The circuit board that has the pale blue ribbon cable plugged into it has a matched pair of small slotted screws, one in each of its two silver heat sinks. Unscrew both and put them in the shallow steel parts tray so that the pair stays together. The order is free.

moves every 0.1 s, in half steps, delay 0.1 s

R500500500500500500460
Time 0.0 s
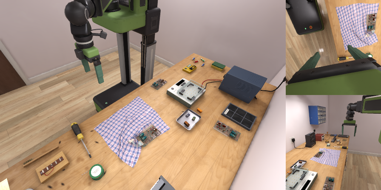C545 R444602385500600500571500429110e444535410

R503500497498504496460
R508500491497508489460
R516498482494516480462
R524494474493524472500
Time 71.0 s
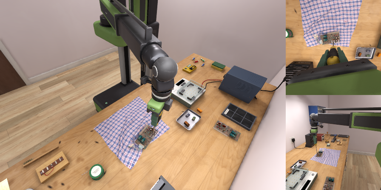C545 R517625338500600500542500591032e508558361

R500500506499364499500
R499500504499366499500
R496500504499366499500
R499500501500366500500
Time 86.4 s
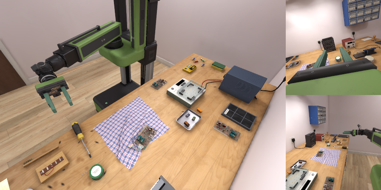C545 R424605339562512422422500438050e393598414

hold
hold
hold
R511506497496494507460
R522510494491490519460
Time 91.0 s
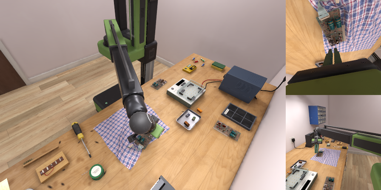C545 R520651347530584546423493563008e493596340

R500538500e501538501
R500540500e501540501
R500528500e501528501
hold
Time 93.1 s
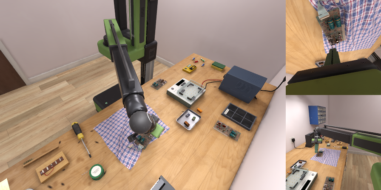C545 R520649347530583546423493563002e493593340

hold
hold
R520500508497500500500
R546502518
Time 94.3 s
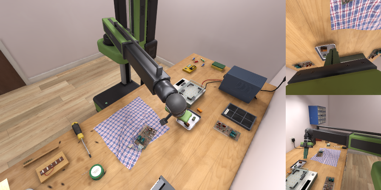C545 R555650363532586539424498565002e521592358

R543500527
R519498512
hold
hold
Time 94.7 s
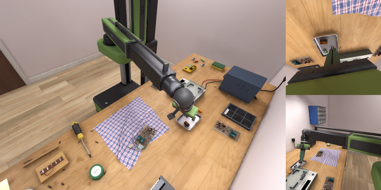C545 R562650368533586538425500566002e528592365

hold
R500502500
R500510500e503510500
R500526500e503524500
R500540500e501540499
R500546500e501546499
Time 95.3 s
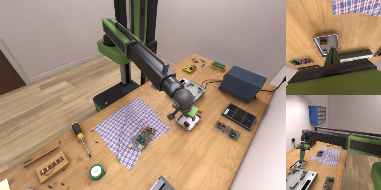C545 R562651368533586538425500566002e528594365

R500538500e501538499
hold
hold
hold
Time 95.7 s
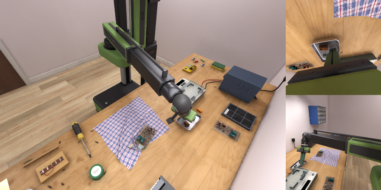C545 R563658368533586538425500566002e528600365

R499500499500500500510
R499500499500500500508
hold
hold
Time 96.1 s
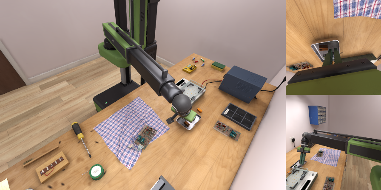C545 R562658368533586538425500566011e528600365

hold
hold
hold
hold
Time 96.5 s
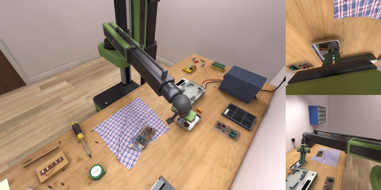C545 R562658368533586538425500566010e528600365

R500492500e503492500
R500476500e503476500
R500456500e500460497
R500440500e498448496
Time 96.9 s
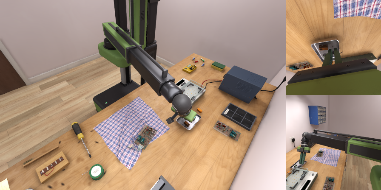C545 R562657368533586538425500566010e528599365

R500430500e495444493
R500432500e497444494
R500438500e500444500
R499452501e506446505
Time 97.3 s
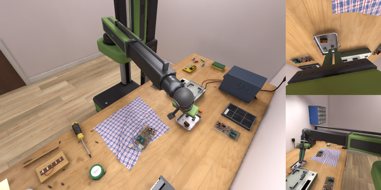C545 R563647368534586539425500566010e528590364

R500470500e506466505
hold
hold
hold
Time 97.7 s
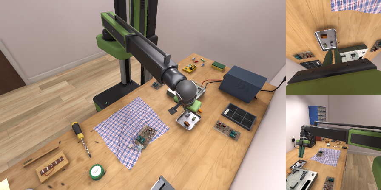C545 R562641368533586538425500566010e528583365

hold
R481508494494498503540
R461516483488498508540
R431526469479498514540
R411530458472498518540
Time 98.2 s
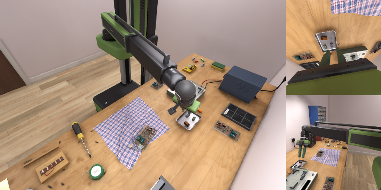C545 R560642367532588535424501565032e527583365

R394532453468496522532
R386528452467494524500
R385524453468492525500
R382518453468492525500
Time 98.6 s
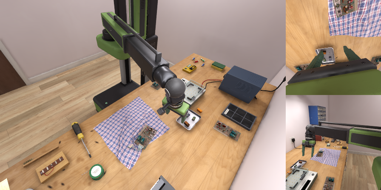C545 R543647359521596520423503564079e519583368

R381514455468490528500
R382508459471490528500
R400502464475492524500
R421500473481494521500
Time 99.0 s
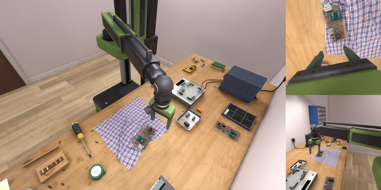C545 R523650352505600503419502559079e510583373

R453498483488496513500
hold
hold
R497500500
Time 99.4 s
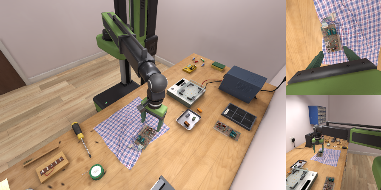C545 R513650348496600495417500556079e506583375

hold
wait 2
R500506500
R500518500e500518500
R500536500e500536500
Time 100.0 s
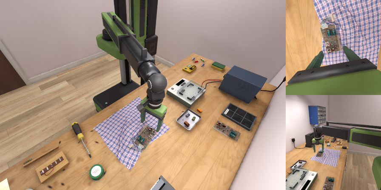C545 R513650348496600494417500556079e505583375

R500552500e500548500
R500558500e500556500
R500552500e500552500
R500534500e500534500
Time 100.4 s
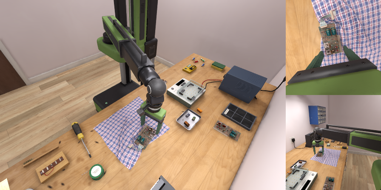C545 R513658348496600494417500556079e505592375

hold
hold
hold
R501500499500500500490
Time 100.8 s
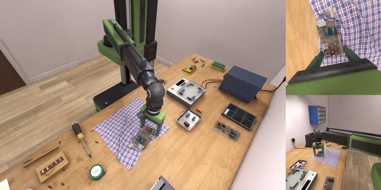C545 R513661348496600494417500556079e505594375

R501500499500500500490
R500500500500500500490
R500500500500500500490
R500500500500500500490
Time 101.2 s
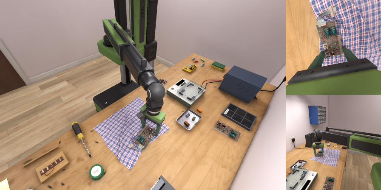C545 R513661348496600494417500556071e506594375

R500500500500500500490
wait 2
R500498500
R500488500e500488500
R500474500e500474500
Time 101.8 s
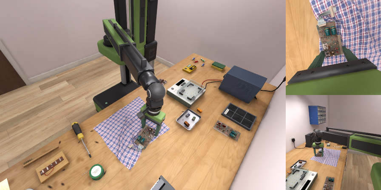C545 R513661348496600494417500556070e506594375

R500460500e500460500
R500456500e500458500
R499468499e500468500
hold
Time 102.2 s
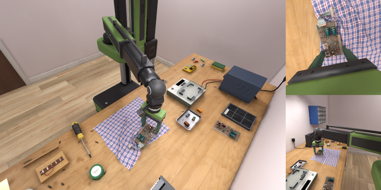C545 R513656348496600494417500556070e506589375

hold
R500500500
hold
hold
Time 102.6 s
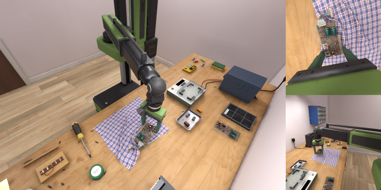C545 R513654348496600494417500556070e505587375

R539498484500508500500
R578498466500518500500
R610500455500524500500
R620500453500526500500
R623500459499528499500
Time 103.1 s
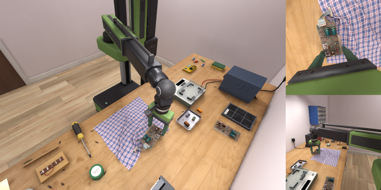C545 R523654344495600495422499563070e515587370

R617500462499526499500
R584500474499518499500
hold
hold
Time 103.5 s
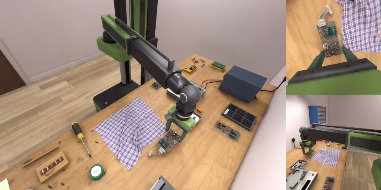C545 R543654337495600496432500574070e534587362

hold
hold
hold
R500500500
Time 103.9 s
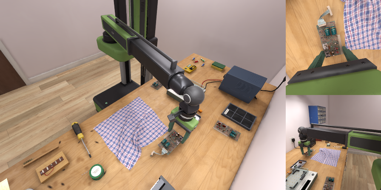C545 R544654337495600495433500574070e535587362

R500510500e501510499
R500524500e501526499
R500540500e501540499
R500542500e501544499
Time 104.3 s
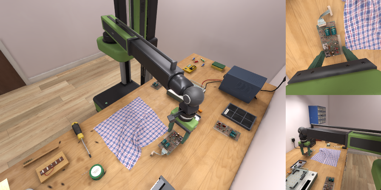C545 R544655337495600495433500574070e535588362

R499532499e501532499
hold
hold
R500498500
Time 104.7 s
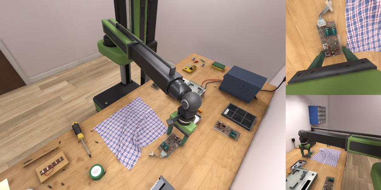C545 R544661337495600495433500574070e535594362

hold
hold
R500500500500500500512
hold
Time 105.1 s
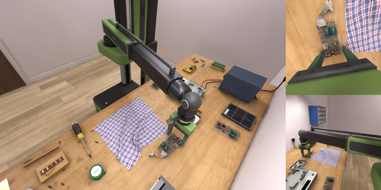C545 R544661337495600495433500574070e535594362

hold
hold
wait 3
R500488500e501490501
R500472500e501472501
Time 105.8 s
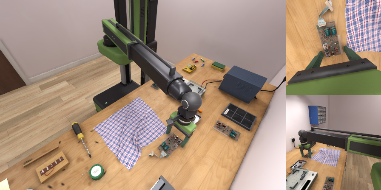C545 R544661337495600495433500574082e535594362

R500452500e501456501
R500440500e501448501
R500440500e501444501
R500450500e500450500
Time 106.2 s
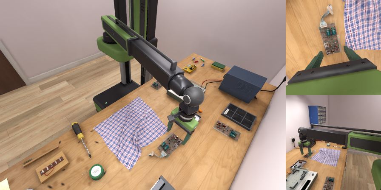C545 R544652337495600495433500574082e535585362

R500468500e500470500
hold
hold
hold
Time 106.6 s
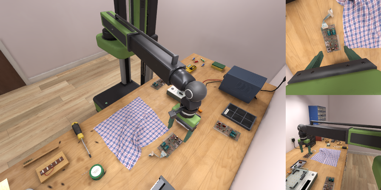C545 R544648337495600495433500574082e535581362

R490502499500510497472
R482502499501520493500
R470500497502536486500
R459500494505548480500
R449498493506564476500
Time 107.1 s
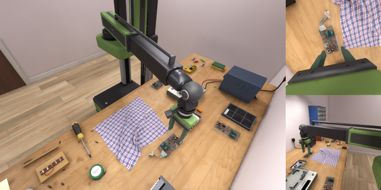C545 R542649337498600496441502581055e531582361

R440496494509574470500
R435490494513582468500
R432486494514584467500
R433484493516584468500
